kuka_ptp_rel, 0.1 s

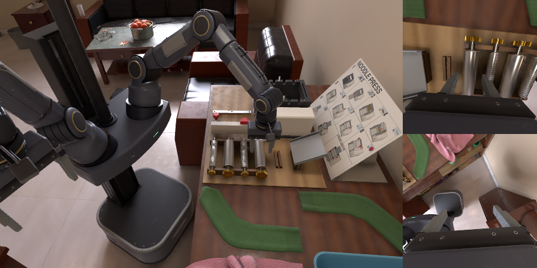R joints 49 0 36 80 -20 94 -16, 363 -406 394, 0 0 -100, 0 -100 0, 110. L joints -2 54 1 71 -25 58 -47, 589 179 79, 0 0 -100, -90 -43 0, 56. Torso joints 509. Base. Camera 766 -461 786, -41 59 -69, 85 52 -6

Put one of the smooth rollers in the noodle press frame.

L: PTP_REL {A1 0.05, A2 0.16, A3 -0.03, A4 0.07, A5 -0.03, A6 -0.22, A7 0.03}
